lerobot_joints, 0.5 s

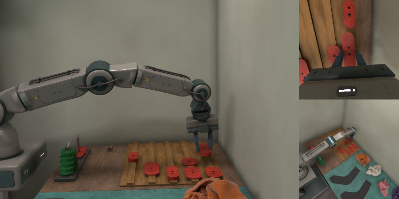R joints 2 69 19 38 -8 68 95, 791 87 67, 9 18 -98, 100 1 9, 38. Torso joints 498. Base. Camera 605 -1321 478, -1 99 -16, 100 0 -3
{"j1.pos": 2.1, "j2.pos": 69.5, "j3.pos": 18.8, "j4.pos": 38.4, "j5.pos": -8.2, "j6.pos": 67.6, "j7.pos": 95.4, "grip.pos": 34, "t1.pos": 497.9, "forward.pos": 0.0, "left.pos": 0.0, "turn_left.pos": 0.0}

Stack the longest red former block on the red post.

{"j1.pos": 9.2, "j2.pos": 53.3, "j3.pos": 29.6, "j4.pos": 71.3, "j5.pos": -13.4, "j6.pos": 60.9, "j7.pos": 65.7, "grip.pos": 26, "t1.pos": 497.5, "forward.pos": 0.0, "left.pos": 0.0, "turn_left.pos": 0.0}
